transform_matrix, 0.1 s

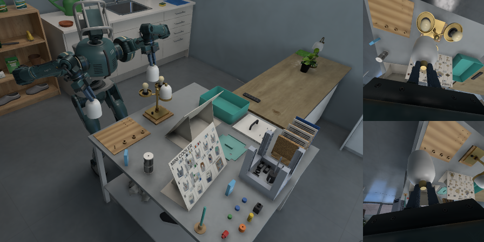R 465 -313 412, 35 25 -90, -55 83 1, 18. L 430 148 448, 25 2 -97, -4 100 1, 18. Base. Camera 1509 -850 1193, -49 60 -63, 74 67 8
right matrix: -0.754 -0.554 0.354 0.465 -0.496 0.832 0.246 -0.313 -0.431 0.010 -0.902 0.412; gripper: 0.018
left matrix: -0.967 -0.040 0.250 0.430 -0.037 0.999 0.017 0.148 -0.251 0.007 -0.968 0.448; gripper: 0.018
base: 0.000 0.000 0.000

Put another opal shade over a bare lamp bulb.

right matrix: -0.753 -0.554 0.354 0.465 -0.496 0.832 0.246 -0.313 -0.431 0.009 -0.902 0.412; gripper: 0.000
left matrix: -0.968 -0.032 0.250 0.420 -0.030 0.999 0.014 0.177 -0.251 0.006 -0.968 0.444; gripper: 0.000
